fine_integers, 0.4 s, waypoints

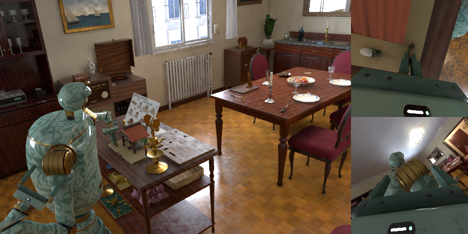R 47 -318 1196, 47 72 51, 84 -19 -51, 110. L 105 720 806, 23 -33 -92, -82 -58 1, 7. Base. Camera 550 -1324 1814, 1 92 -38, 100 -4 -7
4718,-31754,119551,-11124,-1983,-13750,11000,10452,72046,80629,25728,-13314,5364,711,0,0,0

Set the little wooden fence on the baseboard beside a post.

4745,-31715,119563,-11111,-1983,-13757,11000,10429,72127,80756,25736,-13306,5358,2111,2,-3,3
